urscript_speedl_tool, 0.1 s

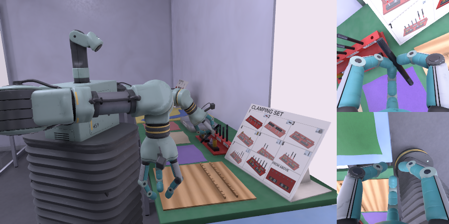R -30 326 578, 1 100 0, -91 1 41, 25, tips 0 -21 147, 18 11 147, -18 10 147. L 202 347 1156, 64 76 12, 19 -1 -98, 7, tips 0 16 133, 4 -6 131, -8 -7 131. Base. Camera 486, -1 20 98, 100 3 0

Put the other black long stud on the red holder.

speedl(in_tool([0.000, 0.000, 0.000, 0.00, 0.00, 0.00]), a=5) # right
rq_move(209) # right
set_thumb([0.000, 0.000, 0.000]) # right
set_index([0.000, 0.000, 0.000]) # right
set_middle([0.000, 0.000, 0.000]) # right
speedl(in_tool([0.061, -0.063, 0.025, -0.05, 0.63, 0.12]), a=5) # left
rq_move(255) # left
set_thumb([0.000, 0.000, 0.000]) # left
set_index([0.000, 0.000, 0.000]) # left
set_middle([0.000, 0.000, 0.000]) # left
set_base([0.000, 0.000, 0.00])
